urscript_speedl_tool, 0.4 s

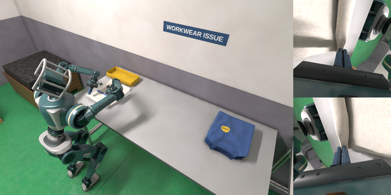R -364 1067 1156, -40 73 -56, 42 69 59, 4. L -572 1071 1294, -38 75 -54, -43 -66 -61, 4. Base. Camera 1923, 0 66 75, 100 0 0

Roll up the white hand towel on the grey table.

speedl(in_tool([0.000, 0.036, 0.002, 0.14, -0.01, 0.01]), a=5) # right
rq_move(242) # right
speedl(in_tool([0.000, -0.035, 0.005, -0.15, 0.01, 0.01]), a=5) # left
rq_move(254) # left
set_base([0.000, 0.000, 0.000])
